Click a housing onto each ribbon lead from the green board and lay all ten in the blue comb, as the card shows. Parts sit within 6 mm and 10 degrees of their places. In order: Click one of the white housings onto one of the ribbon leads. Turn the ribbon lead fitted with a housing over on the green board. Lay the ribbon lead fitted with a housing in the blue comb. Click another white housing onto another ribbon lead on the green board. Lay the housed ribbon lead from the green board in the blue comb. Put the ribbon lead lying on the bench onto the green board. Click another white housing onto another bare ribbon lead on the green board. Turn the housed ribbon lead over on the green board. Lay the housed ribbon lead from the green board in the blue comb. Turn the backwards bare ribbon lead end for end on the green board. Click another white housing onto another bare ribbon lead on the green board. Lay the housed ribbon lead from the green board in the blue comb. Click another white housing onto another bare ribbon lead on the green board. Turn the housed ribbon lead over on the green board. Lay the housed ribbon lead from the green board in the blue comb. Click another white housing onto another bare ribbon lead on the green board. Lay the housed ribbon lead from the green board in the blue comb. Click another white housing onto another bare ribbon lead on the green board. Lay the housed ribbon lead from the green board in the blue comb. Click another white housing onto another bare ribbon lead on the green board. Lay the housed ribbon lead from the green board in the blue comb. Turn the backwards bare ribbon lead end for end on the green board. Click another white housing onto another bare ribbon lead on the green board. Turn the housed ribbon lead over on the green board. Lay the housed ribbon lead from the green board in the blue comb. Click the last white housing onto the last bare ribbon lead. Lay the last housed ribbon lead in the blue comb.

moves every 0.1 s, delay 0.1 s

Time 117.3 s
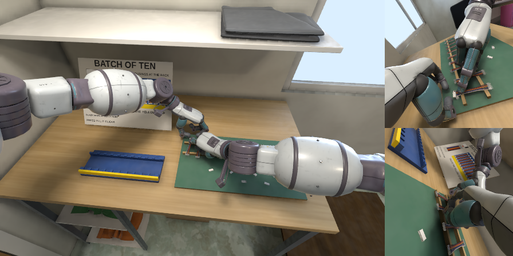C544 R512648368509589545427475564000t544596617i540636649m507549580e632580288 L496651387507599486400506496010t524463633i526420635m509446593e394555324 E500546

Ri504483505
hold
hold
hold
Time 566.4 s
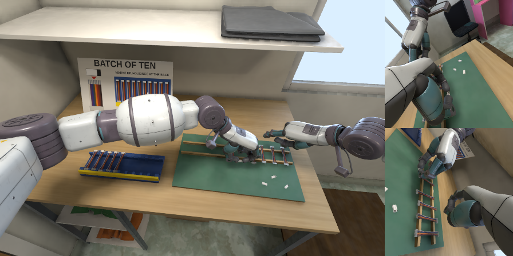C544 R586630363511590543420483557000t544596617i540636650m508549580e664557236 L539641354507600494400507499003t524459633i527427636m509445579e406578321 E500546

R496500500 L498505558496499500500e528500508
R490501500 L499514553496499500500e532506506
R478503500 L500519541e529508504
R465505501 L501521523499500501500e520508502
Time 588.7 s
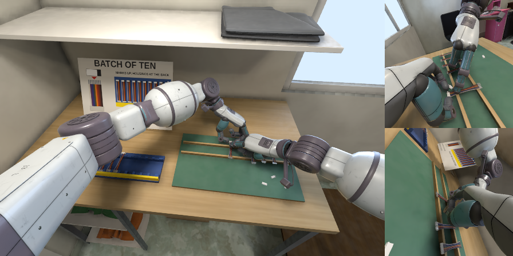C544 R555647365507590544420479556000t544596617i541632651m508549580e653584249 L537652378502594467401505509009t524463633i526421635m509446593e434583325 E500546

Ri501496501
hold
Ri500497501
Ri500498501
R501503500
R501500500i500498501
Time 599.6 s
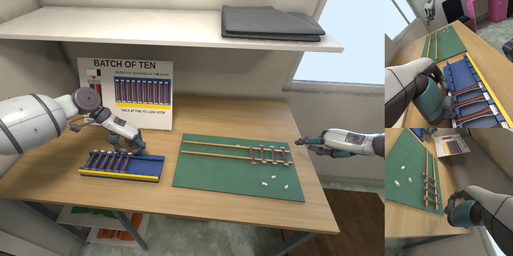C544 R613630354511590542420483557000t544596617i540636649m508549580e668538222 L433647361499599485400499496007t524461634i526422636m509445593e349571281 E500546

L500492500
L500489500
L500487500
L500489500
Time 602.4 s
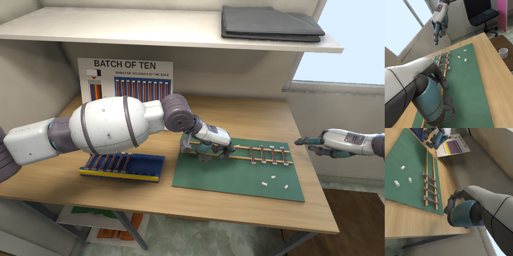C544 R613630354511590542420483557000t544596617i540636649m508549580e668539222 L522637345504600495404503472010t524463634i526421635m509445593e388582311 E500546

L565507488503494499500
L565510488503495499500e556521513
L563512488503495499500e556521509
L560517488504495499500e555523504
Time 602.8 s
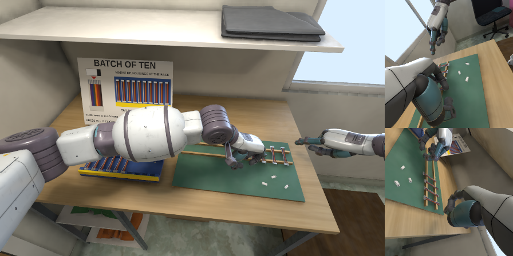C544 R613630354511590542420483557000t544596617i540636649m508549580e668539222 L548640340505600498406504466010t524463634i526421635m509445593e411590317 E500546

L554520490503495499500e551524499
L538521493503496499500e536520496
L520519497502497499500
L506513499
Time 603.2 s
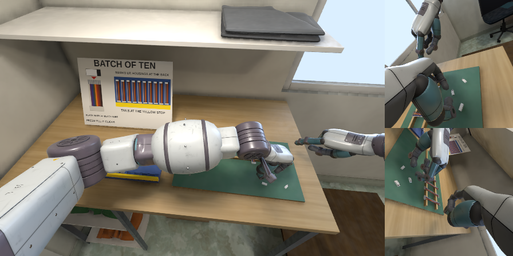C544 R613630354511590542420483557000t544596617i540636649m508549580e667539222 L567648336506600502408506460010t524463634i526421635m509445593e426597316 E500546

hold
hold
hold
L504504503500503500500
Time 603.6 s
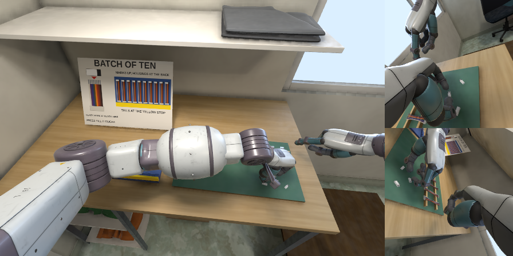C544 R613630354511590542420483557000t544596617i540636649m508549580e668539222 L568650336506600503409507460010t524463634i526421635m509445593e427599316 E500546

L507506505500506500500
L507507505
R500500500 L503507503500502500500
L501507500
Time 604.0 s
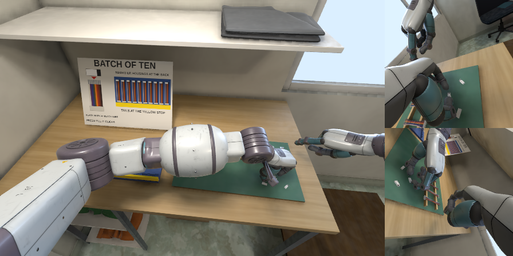C544 R613630354511590542420483557000t544596617i540636649m508549580e668539222 L570652337506600502407507465010t524463634i526421635m509445593e429598316 E500546

L500506500
hold
L500503500
hold
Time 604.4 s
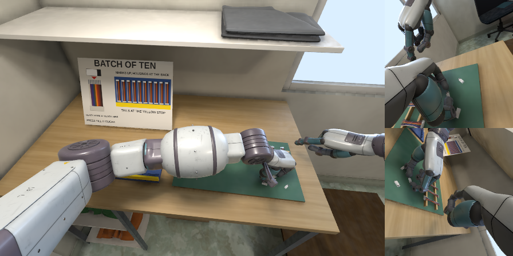C544 R613630354511590542420483557000t544596617i540636649m508549580e668539222 L571654338506600502407507465010t524463633i526421635m509445593e429598316 E500546

hold
Lt500497500i500503500
Lt500495500i500505500
hold
Li501505500
Li501505500
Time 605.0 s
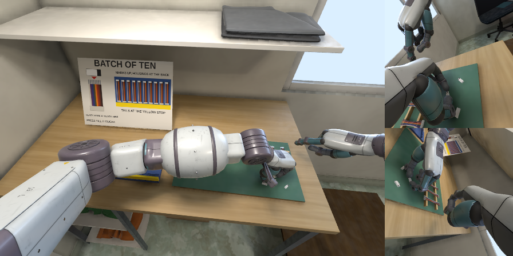C544 R613630354511590542420483557000t544596617i540636649m508549580e668539222 L571654337506600502407507465004t524459633i527425635m509445593e429598316 E500546

Lt500503501i500501500
Lt501500499i500502498m500500499
Lt501498499i500502498m500501496
hold
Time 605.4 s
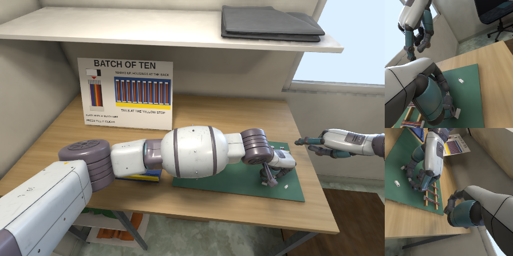C544 R613630354511590542420483557000t544596617i540636649m508549580e668539222 L571654338507600502407507465004t524460632i527427635m509445592e429599316 E500546

Lt501496500i501504499m500500496
Lt501496499m500500496
Li501505498m500500496
Lt501495498i501506497m500500496
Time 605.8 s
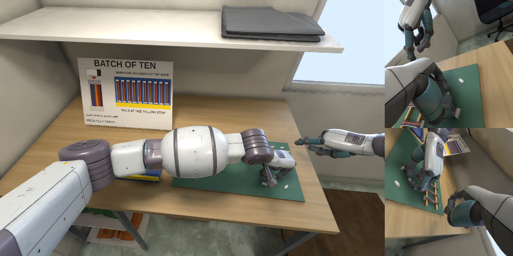C544 R613630354511590542420483557000t544596617i540636649m508549580e668539222 L571654338507600502407507465003t524459633i527427635m509446587e429598316 E500546

hold
Lt501494498i501507497m500500496
hold
Lm500500497
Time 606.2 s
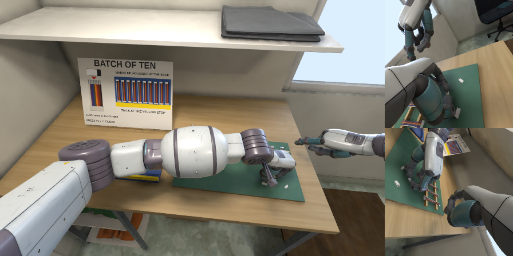C544 R613630354511590542420483557000t544596617i540636649m508549580e668539222 L571654338507600502407507465003t524459633i527427635m509446582e429599316 E500546

Lm500499498
hold
L500501500
L500499500
L500496500
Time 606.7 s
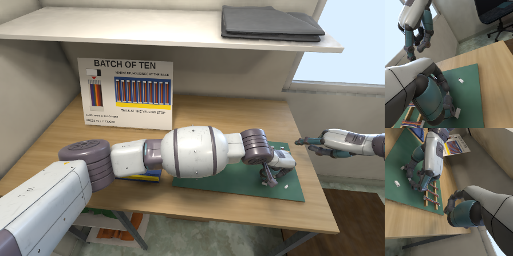C544 R613630354511590542420483557000t544596617i540636649m508549580e668539222 L571654337507600502407507465003t524459633i527427635m509445580e429598316 E500546

L500491500
L499486502
L498484504500502500500
L495483513498504500500
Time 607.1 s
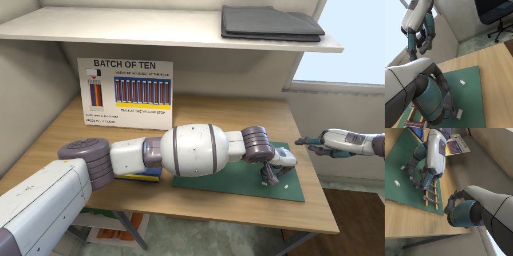C544 R613630354511590542420483557000t544596617i540636649m508549580e668539222 L570649338507600502407507465003t524460633i527427635m509445580e428596318 E500546

L490481527497506500500e493475513
L485482540496507499500
L482487548495508499500
R496500501 L481495551495509499500
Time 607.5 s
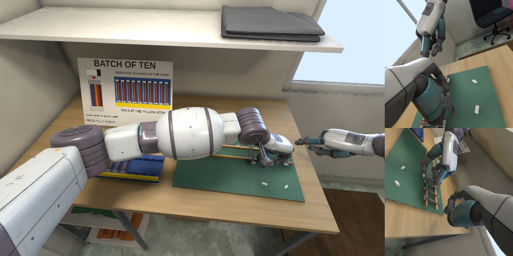C544 R613630354511590543420483557000t544596617i540636649m508549580e668539222 L566642350507600498404506473003t524460633i527427635m509445580e425587322 E500546

R490501503 L481498552495509499500
R480502506500499500500 L482507549495509500500
R467503509500498500500 L484513547496508500500
R458504512500497500500 L489519535497507499500
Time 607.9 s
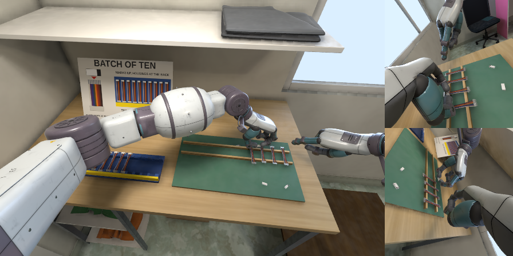C544 R608631355510590543419483556000t544596617i540636649m508549580e667543225 L558643370507599490401506485003t524460633i527427635m509445580e429585324 E500546

R453505512500497500500 L495519519498505499500
R453505512500497500500e493529525 L499515506
R454505510
R461506508501498500500
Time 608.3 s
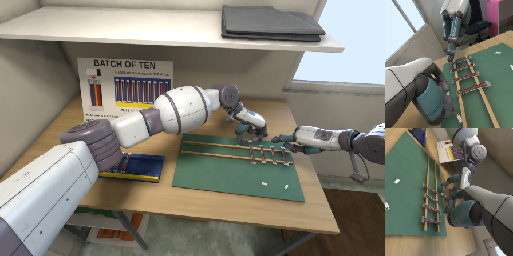C544 R589633360509590543417483553000t544596617i540636649m508549580e665556235 L556650377508599487401507491003t524460633i527427635m509445580e434588322 E500546

R472507504
R485504502500498500500
R494501500500499501500
hold
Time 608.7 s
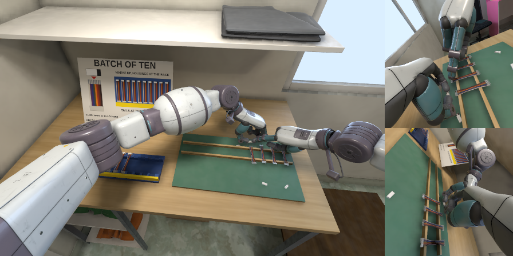C544 R579635362508590543416483551000t544596617i540636649m508549580e663561239 L556650377508599487401506491003t524460633i527427635m509445580e434588323 E500546

hold
R500500500
R498506501 L500501500
R495517502500500499500 L500501500502500501500
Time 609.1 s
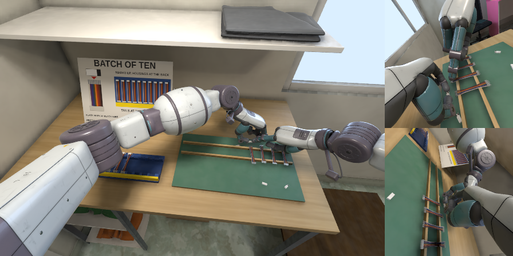C544 R579635362507590543416482551000t544596617i540636649m508549580e663562239 L556650377508599487401506491003t524460633i527427635m509445580e434588323 E500546

R494524501 L500502500503500502500
R495523501 L499502501504501502500e497494502
R498517501 L499501500504501501500
R499512500 L499501500504500501500
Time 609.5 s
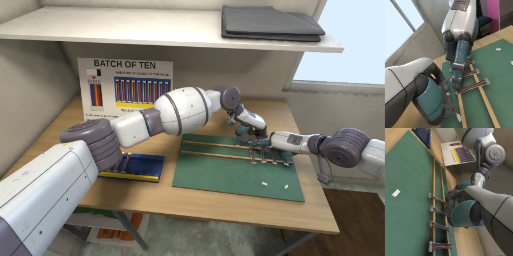C544 R577644363508590543416483551000t544596617i540636649m508549580e661567241 L556650377505600492400505492003t524460633i527427635m509445580e432586323 E500546

R499509499
R500506500
R501504501
R501503502
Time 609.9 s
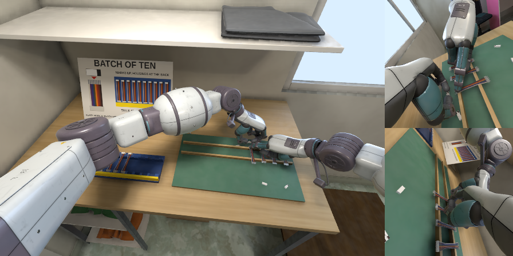C544 R577647363508590543416482551000t544596617i540637649m508549580e661568241 L556651378505600494400504491003t524460633i527427635m509445580e432586323 E500546

R501502504
R501502505i500498501
R501500504
R500497502
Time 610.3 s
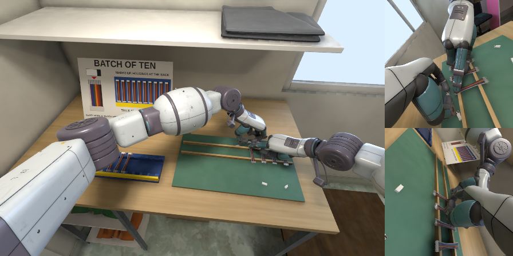C544 R577647364507590543416482551000t544596617i540638649m508549580e660569242 L556651378505600494400504491003t524460633i527427635m509445580e432586323 E500546

R500495499
R500494496i500498501
R500497495i500499500
R500503496i500501500
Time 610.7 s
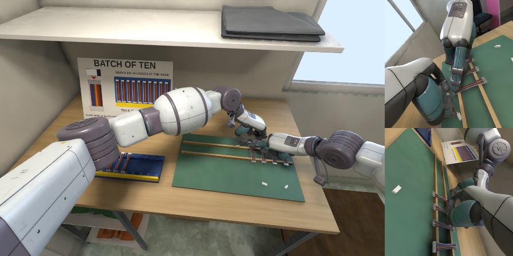C544 R577645363508590543416483551000t544596617i540635650m508549580e661568241 L556651377505600494400504491003t524460633i527427635m509445580e432586323 E500546

R500507499
R500506500
R500504501
R501503502
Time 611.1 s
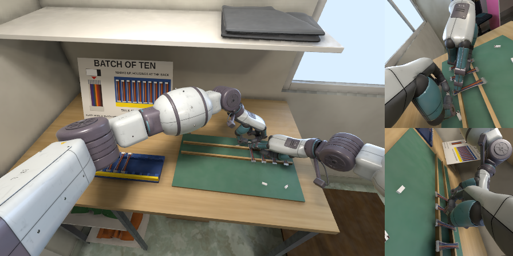C544 R576647363508590543416483551000t544596617i540637649m508549580e660568241 L556651377505600494400504491003t524460633i527427635m509445580e432586323 E500546

R501502504i501499500
R501502505
R500500504i501498500
R500497503
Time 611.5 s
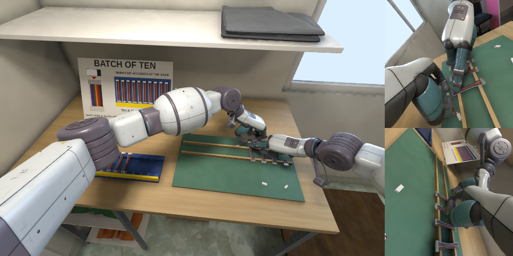C544 R577647364507590543416482551000t544596617i540638649m508549580e660569242 L556651377505600494400504491003t524460633i527427635m509445580e432586323 E500546

R500495500i500497501
R500494495
R500498493i500500501
R501503496i500501500
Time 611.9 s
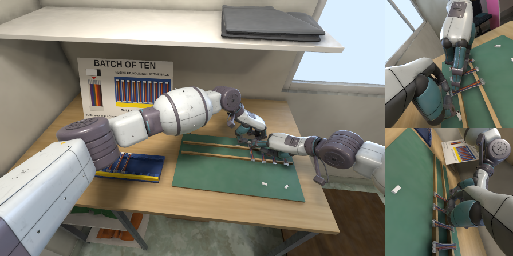C544 R577645363508590543416483551000t544596617i540635650m508549580e661568241 L556651377505600494400504491003t524460633i527427635m509445580e432586323 E500546

R500506499
R500507501
R500506500
R501507500
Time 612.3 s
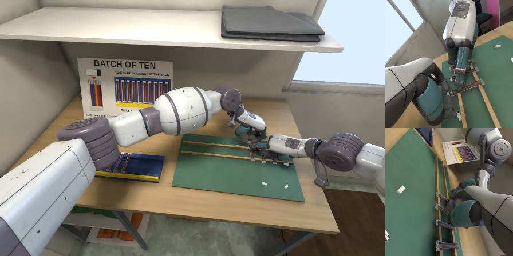C544 R577647363507590543416482551000t544596617i540637649m508549580e661568241 L556651378505600494400504491003t524460633i527427635m509445580e432586323 E500546

R501509500
R501510500 Lt501493497m500499499
R501511500i501497501
R501511500
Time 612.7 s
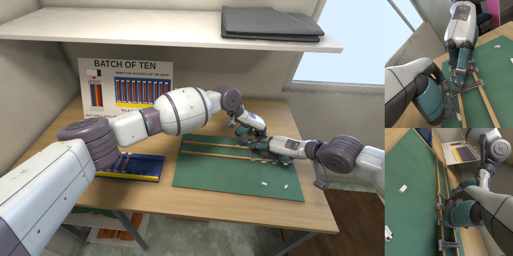C544 R577648363506589544416480551000t544596617i539639648m508549580e661569241 L556651378505600494400504491004t524460633i527427635m509444579e432586324 E500546

R501513500i502495502
R501514500i503494503
R501514501i504493503
Ri504491503
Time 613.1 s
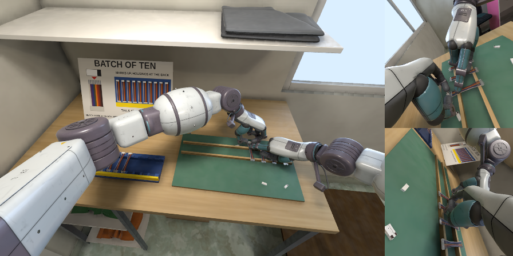C544 R577649363504589545416478550000t544596617i537641648m508549580e661569241 L556651378505600494400504491004t524460633i527427635m509444579e432586324 E500546

R500512501497500495500i505490504
Ri505489504
Ri506489504
Ri506487504
